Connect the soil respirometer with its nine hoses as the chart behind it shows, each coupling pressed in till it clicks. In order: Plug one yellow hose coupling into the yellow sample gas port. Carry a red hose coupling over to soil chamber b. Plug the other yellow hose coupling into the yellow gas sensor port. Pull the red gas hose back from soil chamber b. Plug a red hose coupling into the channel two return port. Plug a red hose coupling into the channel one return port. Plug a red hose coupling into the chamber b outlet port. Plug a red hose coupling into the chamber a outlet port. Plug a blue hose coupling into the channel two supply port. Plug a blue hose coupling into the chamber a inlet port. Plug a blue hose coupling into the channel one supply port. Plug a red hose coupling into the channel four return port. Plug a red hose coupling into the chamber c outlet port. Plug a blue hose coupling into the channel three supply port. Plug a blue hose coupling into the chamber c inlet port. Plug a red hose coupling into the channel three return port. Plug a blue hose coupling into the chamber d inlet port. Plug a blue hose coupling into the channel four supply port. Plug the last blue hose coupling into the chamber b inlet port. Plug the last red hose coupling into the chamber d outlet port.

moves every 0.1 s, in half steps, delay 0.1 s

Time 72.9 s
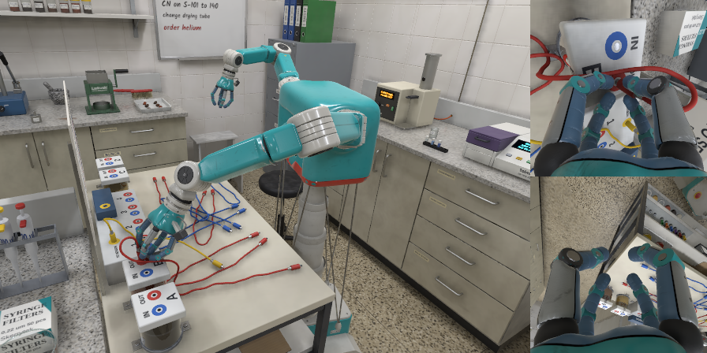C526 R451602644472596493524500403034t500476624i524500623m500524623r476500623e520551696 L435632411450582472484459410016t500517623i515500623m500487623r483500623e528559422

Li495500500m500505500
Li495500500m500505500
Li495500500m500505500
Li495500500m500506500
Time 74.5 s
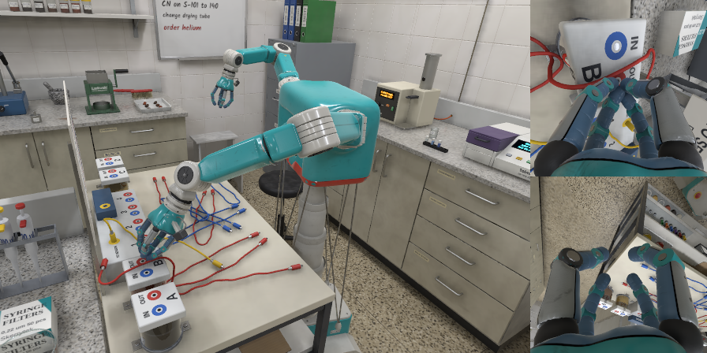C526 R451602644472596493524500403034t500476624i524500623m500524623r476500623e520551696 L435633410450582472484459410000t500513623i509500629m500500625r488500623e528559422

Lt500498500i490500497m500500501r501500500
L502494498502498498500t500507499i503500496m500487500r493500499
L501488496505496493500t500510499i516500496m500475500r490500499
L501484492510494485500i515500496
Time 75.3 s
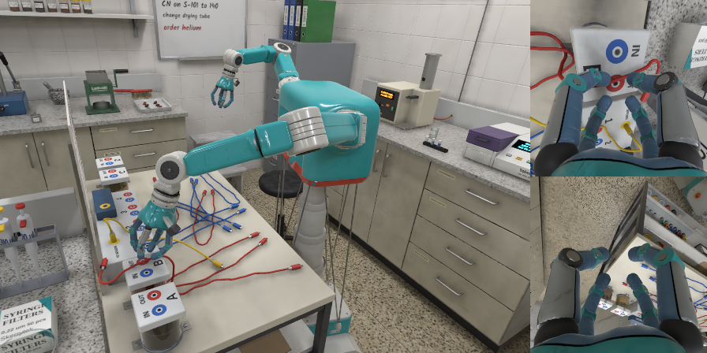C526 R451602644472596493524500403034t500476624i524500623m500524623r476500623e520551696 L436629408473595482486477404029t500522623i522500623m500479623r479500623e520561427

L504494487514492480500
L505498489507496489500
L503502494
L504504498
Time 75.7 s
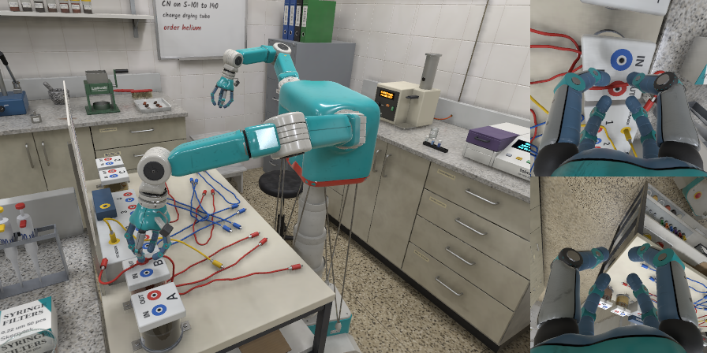C526 R451602644472596493524500403034t500476624i524500623m500524623r476500623e520551696 L436629406483598487487485402029t500522623i522500623m500479623r479500623e515564430

hold
hold
hold
L499502504
L497506506
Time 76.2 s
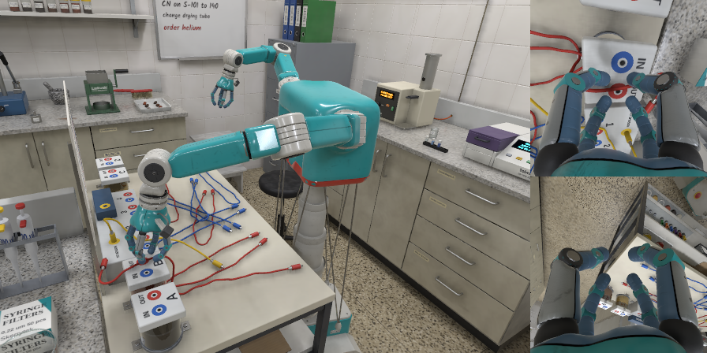C526 R451602644472596493524500403034t500476624i524500623m500524623r476500623e520551696 L436630406483598487487485402029t500522623i522500623m500479623r479500623e515564430

L497512508
L497514506502498500500
L500514502
L502514500500500500500t500496500i496500500m500505500r504500500
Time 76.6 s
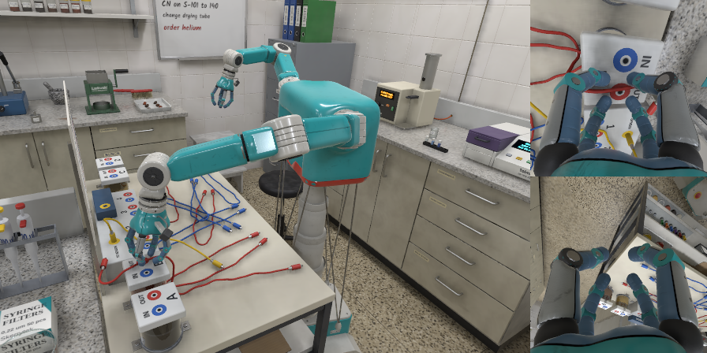C526 R451602644472596493524500403034t500476624i524500623m500524623r476500623e520551696 L435633408483598488488486402029t500522623i522500623m500479623r479500623e514566431

L502510500i495500500m500506500
L502506502t500496500r504500500
L500506500t500496500i496500500m500505500r505500500
Lt500496500i496500500m500505500r505500500
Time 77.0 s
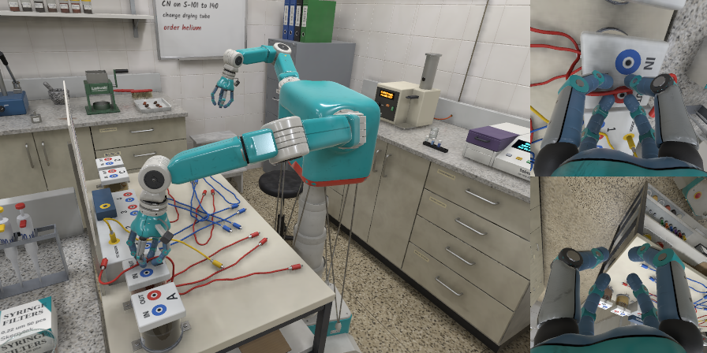C526 R451602644472596493524500403034t500476624i524500623m500524623r476500623e520551696 L435634408483598488488486402018t500517623i516500622m500485623r483500623e514567431

Lt500496500r505500500
L502504498t500496500i497500501m500499500r505500500
Lt500496500i496500500m500498500r505500500
Lt500496500r505500500
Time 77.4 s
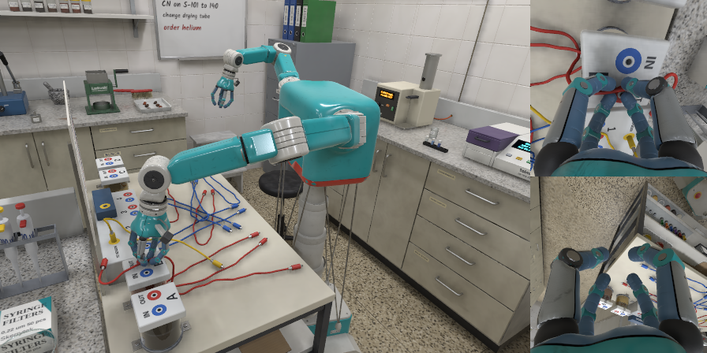C526 R451602644472596493524500403034t500476624i524500623m500524623r476500623e520551696 L435634408483598488488486402012t500512623i512500623m500487623r488500623e514567431

Lt500496500i496500501r505500500
L502500498t500495500i496500501r506500500
Lt500494500r507500499
Lt500493499i494500500r509500500
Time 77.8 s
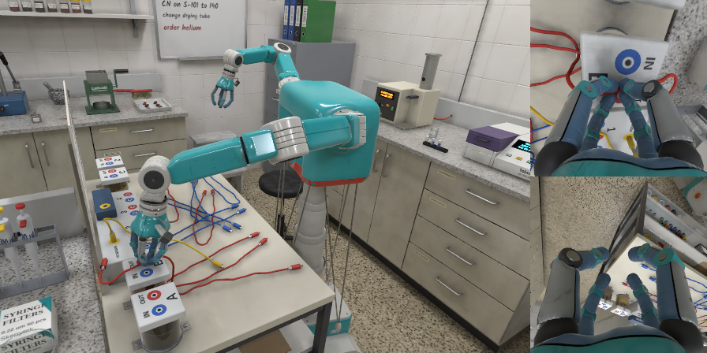C526 R451602644472596493524500403034t500476624i524500623m500524623r476500623e520551696 L435634408483598488488486402011t500510625i509500624m500485623r490500625e514567431

L502494498t500492498i494500499r509500500
L502480498t500496498i492500501r504500497
L500468498t500490494i485500492m500511495r519500491
L500462502t500476482i466500470m500531478r541500469
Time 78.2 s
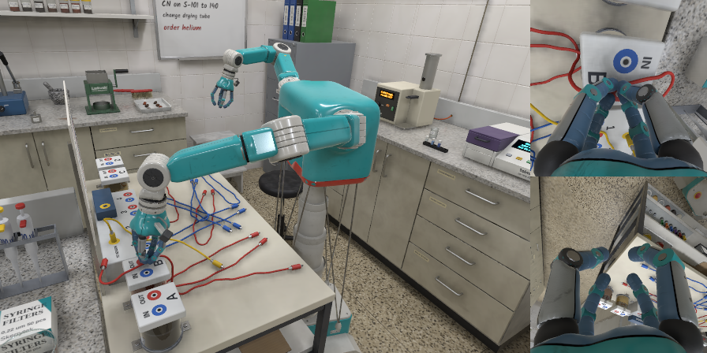C526 R451602644472596493524500403034t500476624i524500623m500524623r476500623e520551696 L435631407484598488488486402005t500505624i508500627m500486622r493500626e514565431

L502468502t500466468i457500444m500541458r552500444
L502482500t500466464i457500438m500537457r552500433
Lt500466465i457500440m500536458
Li458500441
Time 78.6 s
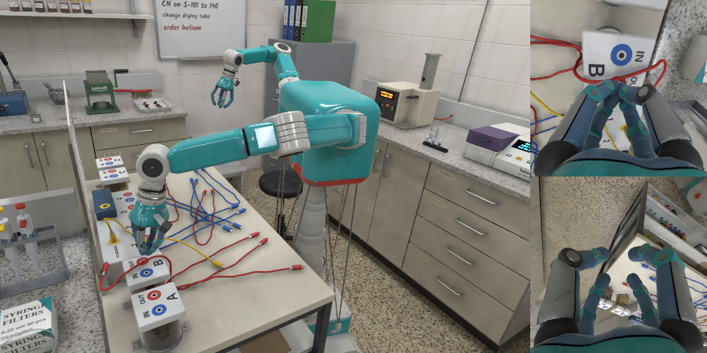C526 R451602644472596493524500403034t500476624i524500623m500524623r476500623e520551696 L435627407483598488488485402000t500503622i505500624m500494619r496500626e514564431

hold
Lr543500433
L502498502t500467466i458500443m500535459r543500436
L509496509500504496500t500477478i466500461m500528473r537500455
L518494518497508490500t500501494i490500487m500505495r515500482
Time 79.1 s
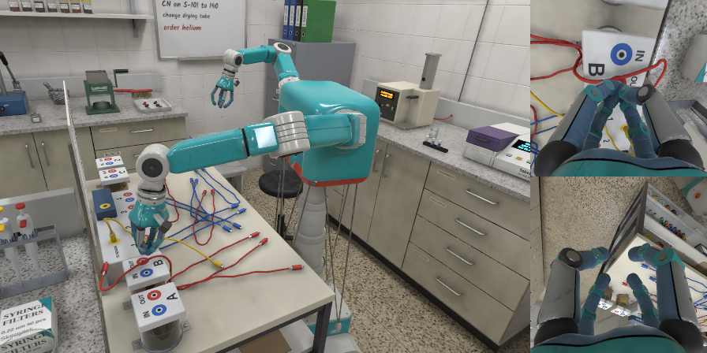C526 R451602644472596493524500403034t500476624i524500623m500524623r476500623e520551696 L436627408484598488487486402000t500503621i505500624m500494619r496500625e515563430

L530492531494518485500t500520501i517500500m500484504r483500498
L539492540493526477500t500522502i520500501m500482504r479500500
L542492545492534469500
L542492547493540463500m500491502
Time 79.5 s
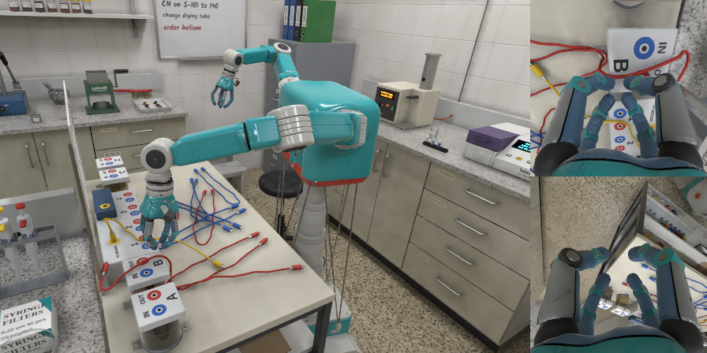C526 R451602644472596493524500403034t500476624i524500623m500524623r476500623e520551696 L444626415498599484467484407030t500523622i521500623m500479622r479500624e516559430

L540494545497542460500t500502500i504500500r495500500
L539496540499542460500t500500501i501500500r499500500
L537500538501540460500
L535504538503540459500i499500500r501500500
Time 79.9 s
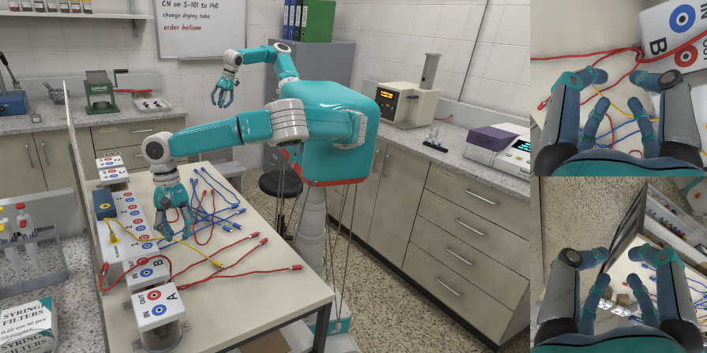C526 R451602644472596493524500403034t500476624i524500623m500524623r476500623e520551696 L453626424521595479437497422035t500525623i525500623m500476623r475500624e513558434

L533512538505540459500t500499500
L532516534507538459500t500499500r501500499
L532520532509536459500
L530524531511534458500
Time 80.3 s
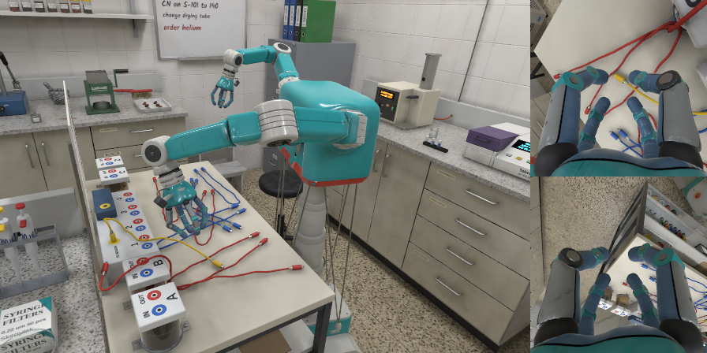C526 R451602644472596493524500403034t500476624i524500623m500524623r476500623e520551696 L460629431542587474420522444035t500524623i524500623m500476623r476500623e507561439

L530530531512530464500
L530534531510524471500
L530540529508514481500e487520510
L527544527505508489500
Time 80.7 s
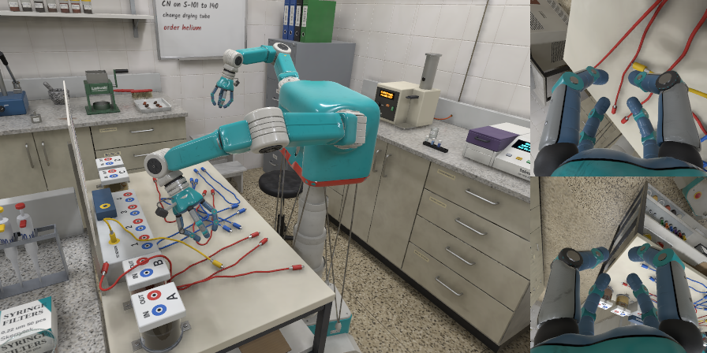C526 R451602644472596493524500403034t500476624i524500623m500524623r476500623e520551696 L467637437556577471419543461034t500524623i524500623m500476623r476500623e503566442

L521534522
L516522514502500498500
L509510507
L502502502500500500500
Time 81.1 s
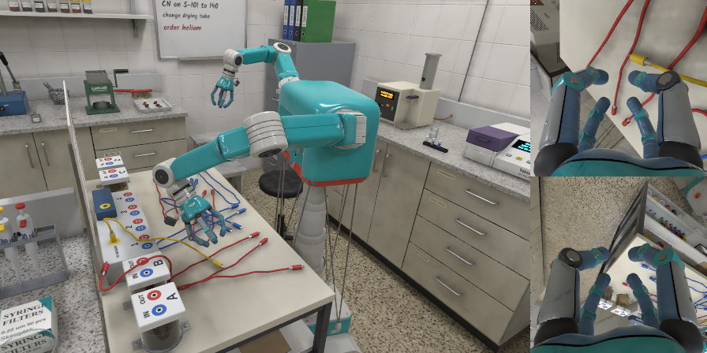C526 R451602644472596493524500403034t500476624i524500623m500524623r476500623e520551696 L470643441558576471420546462034t500524623i524500623m500476623r476500623e503568442

hold
L502496500
hold
L502498500
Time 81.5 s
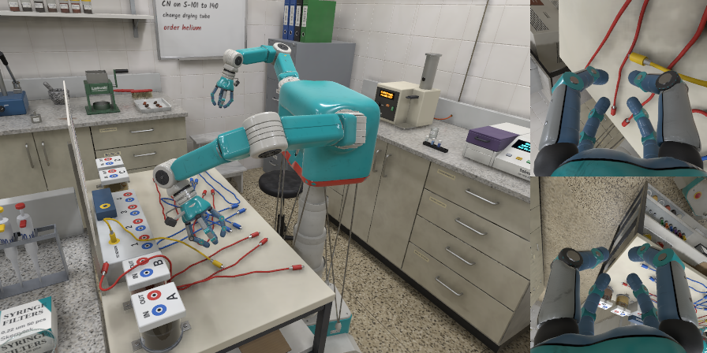C526 R451602644472596493524500403034t500476624i524500623m500524623r476500623e520551696 L470643440557576470420546462034t500524623i524500623m500476623r476500623e503568442

L503510496
L507522489500502500500
L512536482500504502500
L513546478500506502500
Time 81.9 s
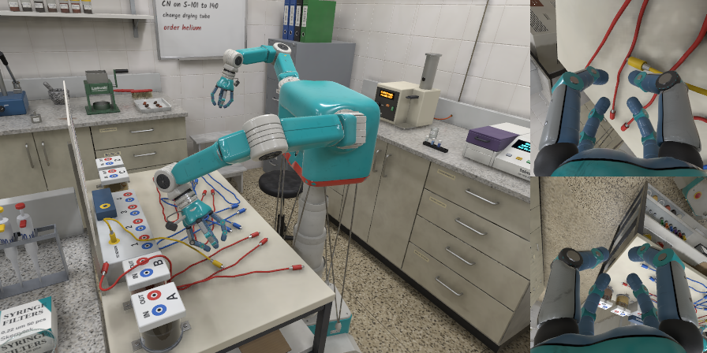C526 R451602644472596493524500403034t500476624i524500623m500524623r476500623e520551696 L471648438557577470419545463034t500524623i524500623m500476623r476500623e503571441

L512546482
L509542491
L505532495
L504522498
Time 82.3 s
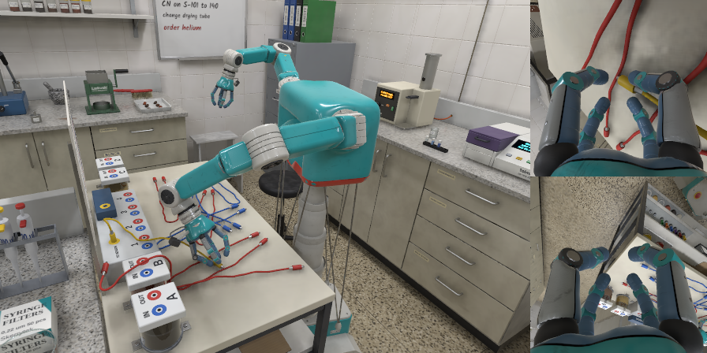C526 R451602644472596493524500403034t500476624i524500623m500524623r476500623e520551696 L473657435556577469418545465034t500524623i524500623m500476623r476500623e503576440

L504512500
hold
L504506500t500498501i494500500m500504500r503500501
hold
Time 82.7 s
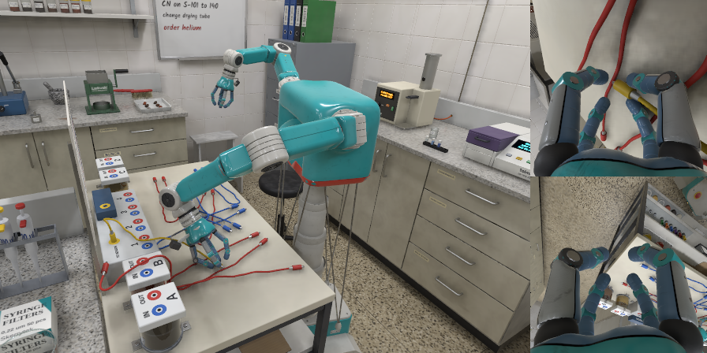C526 R451602644472596493524500403034t500476624i524500623m500524623r476500623e520551696 L473658435556577469418545465030t500520622i523500623m500476623r479500622e503577441

Lt500498501i494500500m500504500r503500501
Lt500498502i494500500m500504501r503500501
Lt500498501i494500499m500504500r503500500
Lt500503501i494500500m500505500r498500501
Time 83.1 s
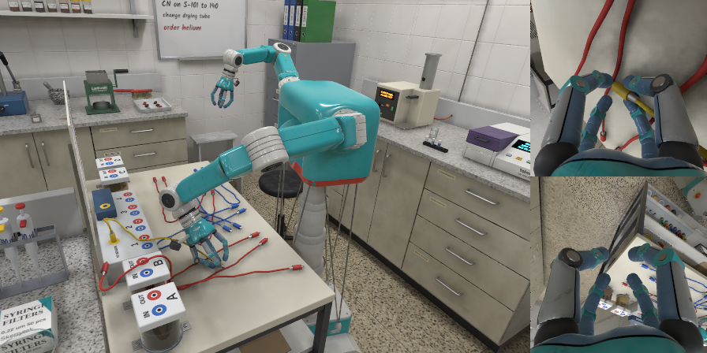C526 R451602644472596493524500403034t500476624i524500623m500524623r476500623e520551696 L473658435556577469418545465021t500516623i516500624m500481624r483500623e503577440

Li494500500m500506500
Li495500500m500505500
Li494500500m500505500
Li494500499m500506499
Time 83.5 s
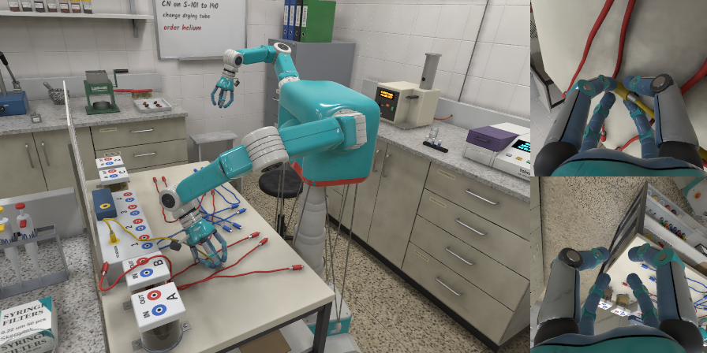C526 R451602644472596493524500403034t500476624i524500623m500524623r476500623e520551696 L473658435556577469418545465016t500516622i510500624m500487623r483500623e503577440

Li494500500m500506500
Li499500499m500505499
Lt500496499i489500494m500509495r509500497
Lt500481489i469500475m500529477r529500481
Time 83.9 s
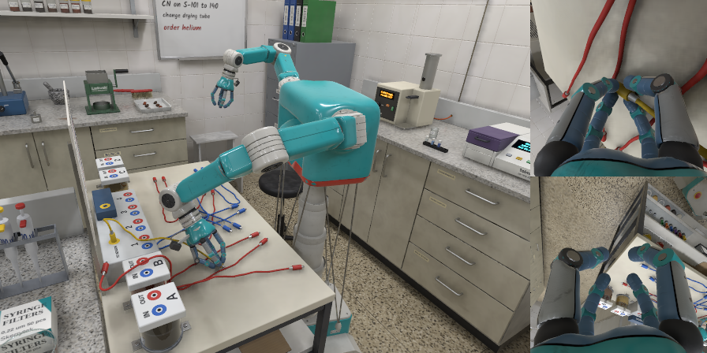C526 R451602644472596493524500403034t500476624i524500623m500524623r476500623e520551696 L473658435556577469418545465013t500517622i508500624m500491623r483500623e503577440

Lt500470477i459500453m500540456r542500461
Lt500468472i457500444m500542447r543500453
Lt500470474i458500445m500541449r542500454
Li459500447m500540450
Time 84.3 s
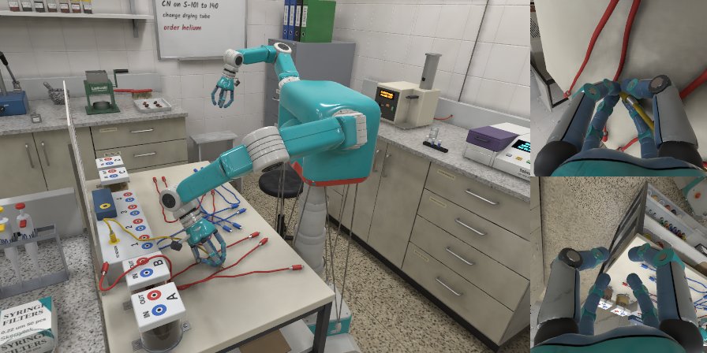C526 R451602644472596493524500403034t500476624i524500623m500524623r476500623e520551696 L474658435556576468418546464005t500512619i505500622m500493622r484500622e503577440

Lt500473477i460500448
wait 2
L498500502t500484490i473500478m500526479r528500481
L500496500500500502500t500499500i499500500m500501500r501500500
L502496500t500501500i501500500m500499500r499500500
L502494500t500502500i503500500m500497500r498500500
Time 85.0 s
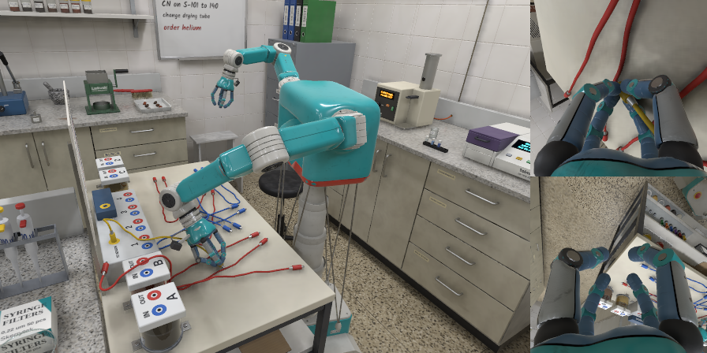C526 R451602644472596493524500403034t500476624i524500623m500524623r476500623e520551696 L473658435556576469418545464007t500513621i506500623m500493622r482500623e503577440

L502486500t500503499i503500499m500497499r498500499
L500476502t500508501i511500500m500489500r495500500
L499466506t500512502i515500501m500487501r493500500
L497458508i514500501
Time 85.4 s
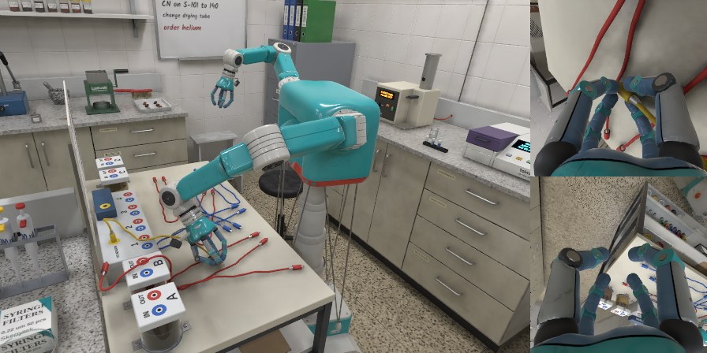C526 R451602644472596493524500403034t500476624i524500623m500524623r476500623e520551696 L473655435556577469418545464020t500519621i512500622m500486622r478500623e504574439

L492452515t500504501m500493501r499500500
L490450519t500498501
L490456519m500498500
L494468515i501500500
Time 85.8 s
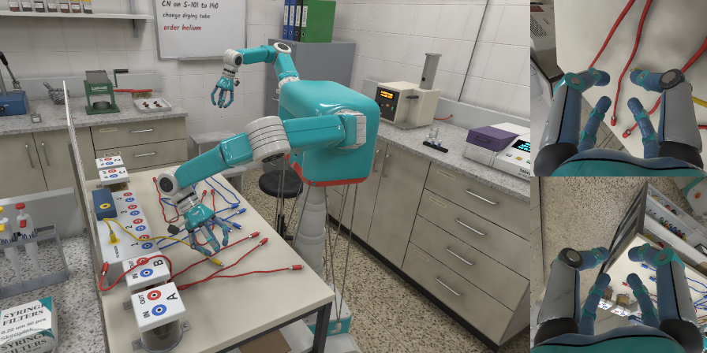C526 R451602644472596493524500403034t500476624i524500623m500524623r476500623e520551696 L472645439556577469418545465034t500525623i523500623m500477623r476500623e504568440

L497482508
hold
hold
hold
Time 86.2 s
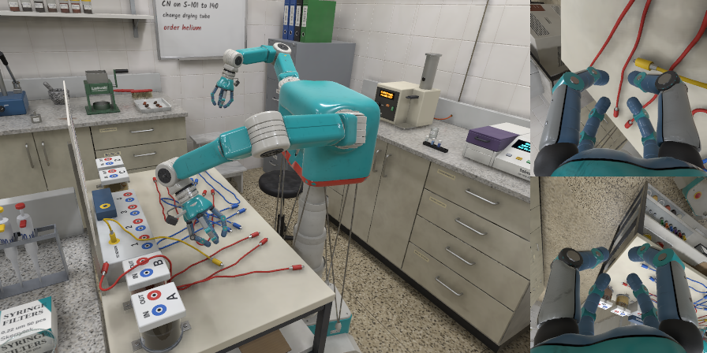C526 R451602644472596493524500403034t500476624i524500623m500524623r476500623e520551696 L471642440556577469418545464033t500523623i523500623m500477623r476500623e504567441

L502508498
L503520494500498500500
L503536492
L505550489500498498500
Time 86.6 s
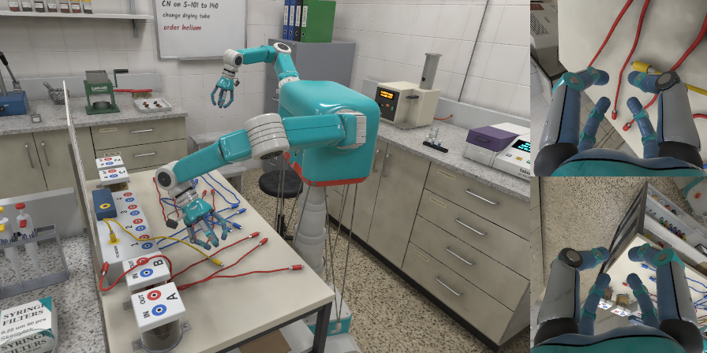C526 R451602644472596493524500403034t500476624i524500623m500524623r476500623e520551696 L471646439556577469419545464033t500523623i523500623m500477623r476500623e503570441

L505552491500498498500
L505544493500498500500
L504532498
L504520498
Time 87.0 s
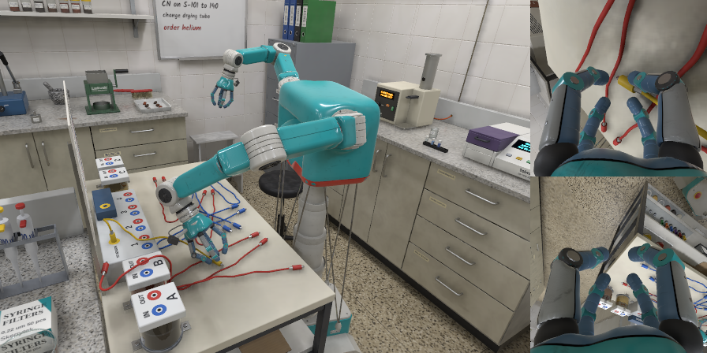C526 R451602644472596493524500403034t500476624i524500623m500524623r476500623e520551696 L472656438557576470419546463033t500523623i523500623m500477623r476500623e502577442

L504508500
hold
Lt500502501
Lt500498501i496500500m500504500r503500500
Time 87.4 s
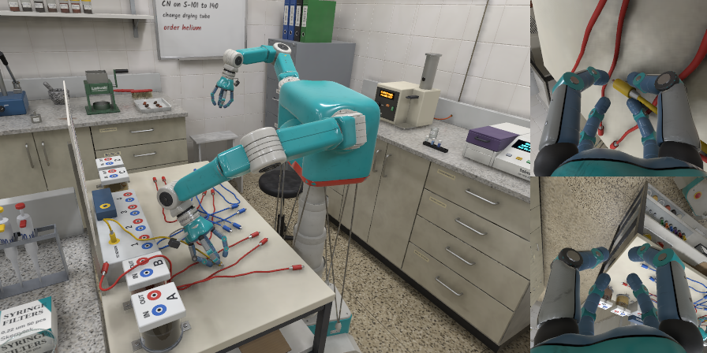C526 R451602644472596493524500403034t500476624i524500623m500524623r476500623e520551696 L472657437557576470419546463032t500522622i523500623m500477623r476500623e502578442

Lt500497501i495500500r504500500
Lt500496500i495500500m500504500
Lt500495500i495500500m500505500r504500500
Lt500495500i495500500r504500500
